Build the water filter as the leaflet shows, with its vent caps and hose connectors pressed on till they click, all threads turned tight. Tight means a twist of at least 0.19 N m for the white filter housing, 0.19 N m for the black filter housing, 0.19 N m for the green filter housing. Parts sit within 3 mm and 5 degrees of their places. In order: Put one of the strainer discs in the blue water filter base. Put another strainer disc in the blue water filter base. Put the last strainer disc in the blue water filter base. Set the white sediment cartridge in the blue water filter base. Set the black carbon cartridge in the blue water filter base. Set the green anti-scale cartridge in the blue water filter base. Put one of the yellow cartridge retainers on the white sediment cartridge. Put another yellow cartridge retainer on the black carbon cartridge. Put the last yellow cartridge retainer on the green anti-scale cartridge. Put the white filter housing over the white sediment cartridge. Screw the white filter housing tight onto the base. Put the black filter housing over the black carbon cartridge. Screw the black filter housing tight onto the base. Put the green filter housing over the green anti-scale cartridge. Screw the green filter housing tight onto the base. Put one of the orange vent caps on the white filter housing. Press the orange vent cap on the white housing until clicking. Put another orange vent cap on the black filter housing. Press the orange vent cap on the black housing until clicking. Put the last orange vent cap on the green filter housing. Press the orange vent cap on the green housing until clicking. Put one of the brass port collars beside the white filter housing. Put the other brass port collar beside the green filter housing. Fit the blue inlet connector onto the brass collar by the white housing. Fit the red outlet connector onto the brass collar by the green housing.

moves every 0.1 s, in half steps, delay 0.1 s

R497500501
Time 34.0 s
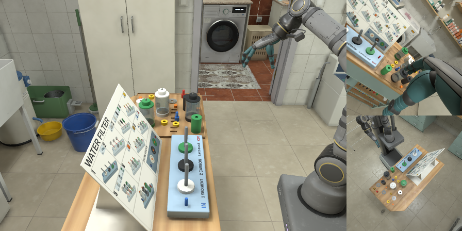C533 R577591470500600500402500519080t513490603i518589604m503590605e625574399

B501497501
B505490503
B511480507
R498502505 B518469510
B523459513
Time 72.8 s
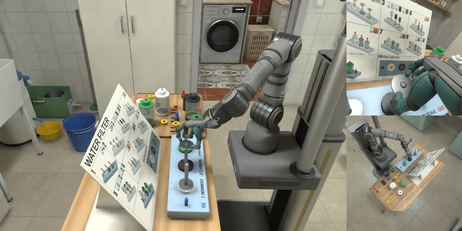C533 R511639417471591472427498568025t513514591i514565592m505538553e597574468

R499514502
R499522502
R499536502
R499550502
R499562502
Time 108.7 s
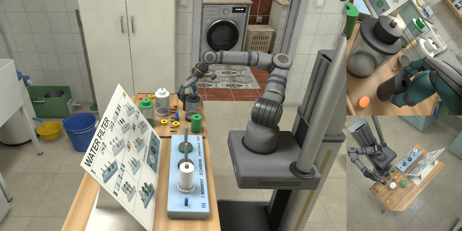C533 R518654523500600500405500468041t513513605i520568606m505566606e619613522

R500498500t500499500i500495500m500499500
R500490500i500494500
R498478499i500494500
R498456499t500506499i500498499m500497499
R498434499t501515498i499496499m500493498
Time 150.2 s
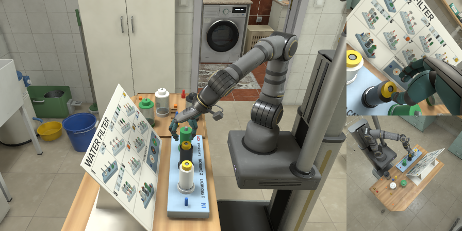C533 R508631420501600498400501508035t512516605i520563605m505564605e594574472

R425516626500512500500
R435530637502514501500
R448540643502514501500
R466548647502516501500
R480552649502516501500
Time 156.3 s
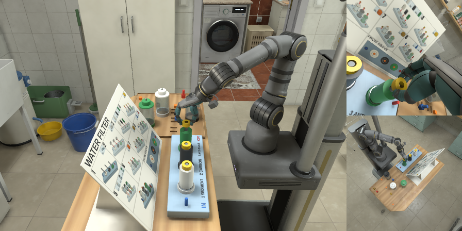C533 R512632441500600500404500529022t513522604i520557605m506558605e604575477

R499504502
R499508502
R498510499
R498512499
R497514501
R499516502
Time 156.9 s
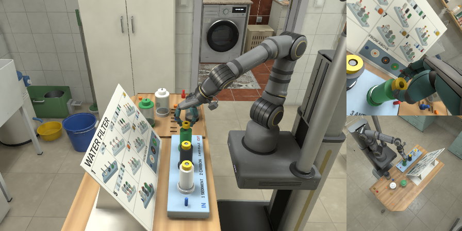C533 R512634440500600500404500529022t513522604i520557605m506558605e604575477

R499518502
R499518502
R499516502
R499512502
hold
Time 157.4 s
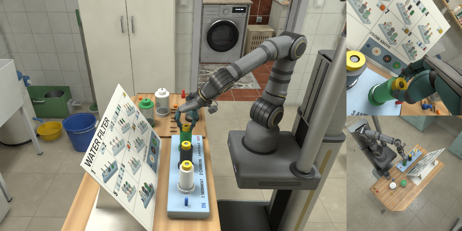C533 R512637441500600500404500529022t513522604i520557605m506558605e604575476

hold
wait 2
R497498501502498501500t501506498i500496499m500497499
Rt499500500i500499500m500499500
R497498501500496500500t500499500i500501500m500501500
R499496502500496500500t500499500i500502500m500502500
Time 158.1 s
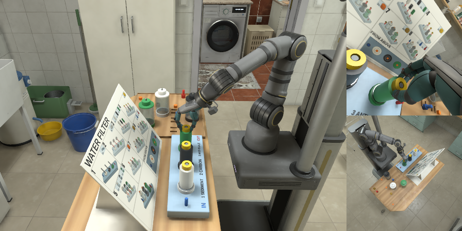C533 R512637441500600500404500528024t513521604i520557605m506558605e604575476

R499486502t500499500i500503500m500503500
R497472503t500498500i500503500m500503500
R483456508500498500500t500495500i500505500m500505500
R466446517500496500500t500497500i500502500m500502500
R435444536t500492500i500507500m500506500
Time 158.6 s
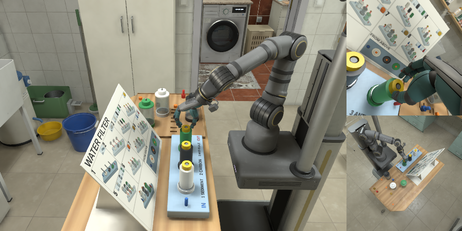C533 R512634441500600500404500526031t512518604i520561605m506562605e604575477

R410450558500494500500t500493500i500507500m500506500
R396462582500492500500
R394474601500490500500
R404484619499488502500
R416490631499488502500
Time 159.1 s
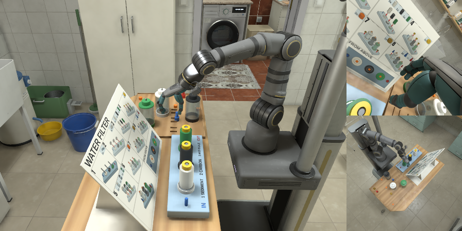C533 R497625451501600500403501522046t512510604i520569605m506569605e597574473

R433496641501486503500
R448500648501486503500
R465504653502486501500
R480506656502486501500
R497510657502488501500
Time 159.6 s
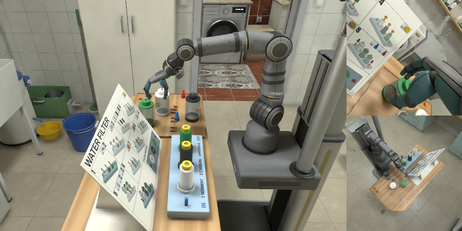C533 R484625477500600499401500514047t512510604i520569605m506569605e589574471

R509512654502490501500
R518514640501492503500
R522516620500492500500
R520518591
R517518565500496500500
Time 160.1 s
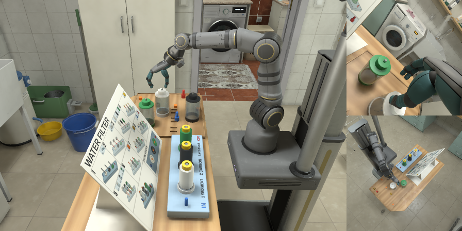C533 R486627505500600500400500508047t512510604i520569605m506569605e582575471

R511514538
hold
hold
hold
hold
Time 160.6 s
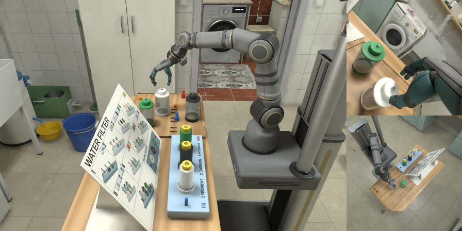C533 R488629513500600500400500506047t512510604i520569605m506569605e579575471

R499508502
R500518500
R499530502e491502491
R498538499
R497538501
R500534500t500503500i500497500m500497500
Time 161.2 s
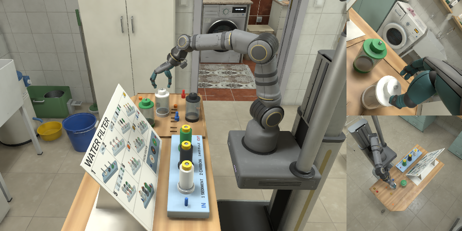C533 R488633513500600500400500506047t512510604i520569605m506569605e578576471

R499526502t501504500i500498500m500499500
R500518500500498500500t501509500i499496500m499497500
Rt500504500i500496500m500496500
R500506500500500500500t500504500i500495500m500495500
Rt500498500i500495500m500495500
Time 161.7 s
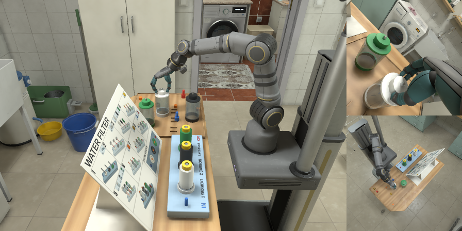C533 R488638513500600500400500505037t513516604i520566605m505566605e577576470

Rt500498500i500495500m500495500
R499500502t500501500i500499500m499500500
R499498502t500509499i500499500m500499500
R499488502t501516497i499497499m500497499
R500476500t501517497i499494499m500493498
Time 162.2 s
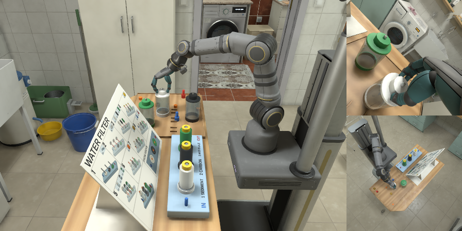C533 R488638513500600500400500506034t513516604i520562605m505562605e577576470

R502454490500496500500t501514497i499493499
R510434478500490500500t501515496i499490498m500490497
R522418453500480500500
R534408425500470500500i499491498
R544410404500462500500
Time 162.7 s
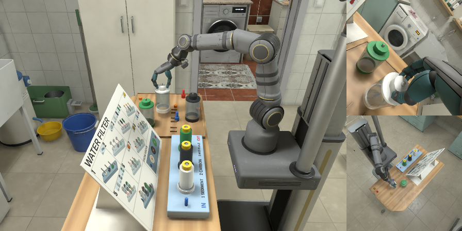C533 R489630511500600500400500502031t513518604i520561605m505562605e581575471

R548416390500454500500
R550428386500450500500
R547438387501448498500
R543448392501446498500
R537454396499446497500
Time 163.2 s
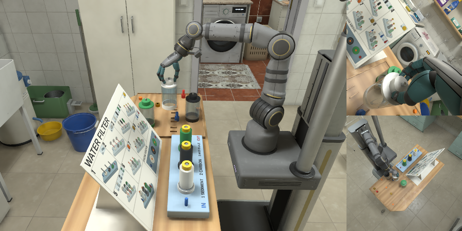C533 R498615491499600500404499474031t513518604i520561605m505562605e596574476

R532458400498444499500
R530462401498444499500
R528464405498446499500
R525468406498446499500
R523470407498446499500
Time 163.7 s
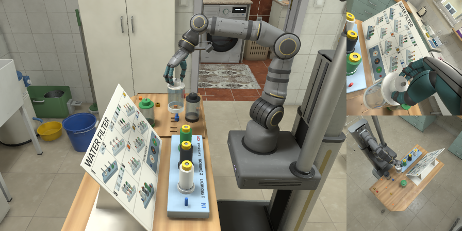C533 R504607472500600501419500441031t513518604i520561605m505562605e599575478

R520472408500446500500
R518474407500446500500
R518474407500446500500
R516476406498446499500
R515478404498446499500
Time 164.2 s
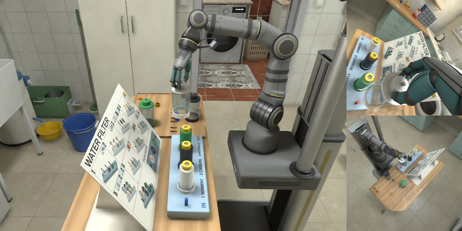C533 R508601454500600501444500417031t513518604i520561605m505562605e596574476

R513480400498446499500
R512480398500446500500
R510482392500446500500
R508484387500446500500
R505488377498446499500
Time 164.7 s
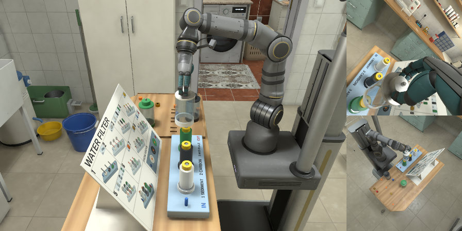C533 R511597435500600500477500403031t513518604i520561605m505562605e588574470

R502492369498446499500
R500498359498448499500
R498508356500452500500
R497522367500460500500e434538419
R496534384500468500500
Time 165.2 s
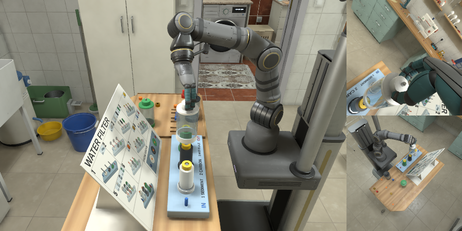C533 R511596410500600500511500401031t513518604i520561605m505562605e575577456

R497542420498478499500
R498540451498484499500
R499530478
hold
hold
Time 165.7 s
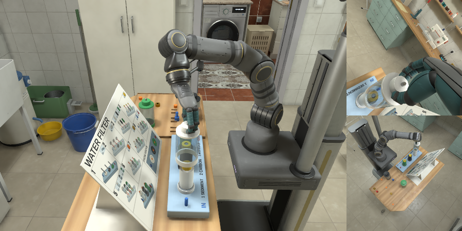C533 R510603394500600500527500404031t513518604i520561605m505562605e568582447

R499500502
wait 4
R500498504
Rt502516497m499492498
hold
hold
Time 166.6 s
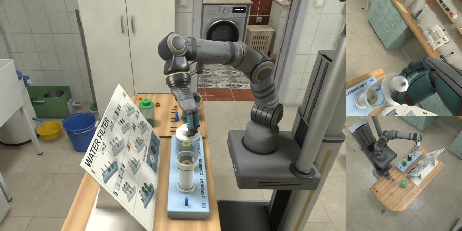C533 R510604393500600500527500404031t513518604i520561605m505562605e568582447

hold
R500500504
R500504504
R500510504500496500500
R498514504500492500500
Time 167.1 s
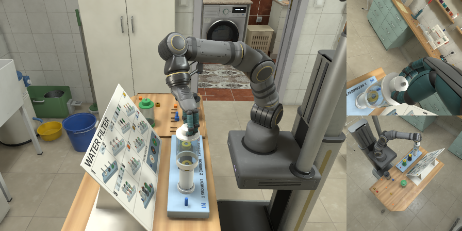C533 R511604394500600500527500404031t513518604i520561605m504561605e568582447

R498520504500484500500
R498526504500478500500
R499532502500474500500
R499536502500472500500
R499540502498470499500
